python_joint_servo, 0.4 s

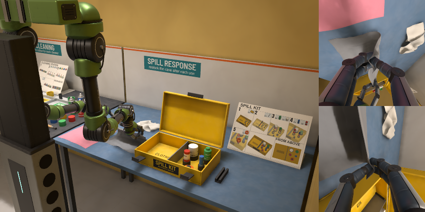R joints -18 -3 92 -3 -81 18, 545 -113 916, 75 -1 -66, 66 0 75, 0, tips 0 -4 145, 12 3 148, -12 6 147. L joints 1 -3 85 58 -34 136, 557 110 913, 26 -45 -85, 91 -19 38, 0, tips 0 4 145, 12 -3 148, -12 -1 147. Torso joints 798. Base. Camera -700 -1067 1736, 78 50 -38, 54 -84 -1
right.servo_j([-0.308, -0.054, 1.602, -0.051, -1.405, 0.319])
right.gripper.move(0.000)
right.move_thumb(0.000, -0.004, 0.145)
right.move_index(0.012, 0.003, 0.148)
right.move_middle(-0.012, 0.006, 0.147)
left.servo_j([0.011, -0.049, 1.478, 1.020, -0.595, 2.370])
left.gripper.move(0.000)
left.move_thumb(0.000, 0.004, 0.145)
left.move_index(0.012, -0.003, 0.148)
left.move_middle(-0.012, -0.001, 0.147)
torso.move(0.798)
base.move(0.000, 0.000, 0.000)

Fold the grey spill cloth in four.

right.servo_j([-0.343, -0.134, 1.581, -0.057, -1.294, 0.360])
right.move_thumb(0.000, 0.018, 0.132)
right.move_index(0.012, -0.016, 0.137)
right.move_middle(-0.012, -0.011, 0.138)
left.servo_j([-0.020, -0.154, 1.438, 1.411, -0.418, 1.927])
left.move_thumb(0.000, -0.015, 0.134)
left.move_index(0.012, 0.015, 0.138)
left.move_middle(-0.012, 0.016, 0.138)
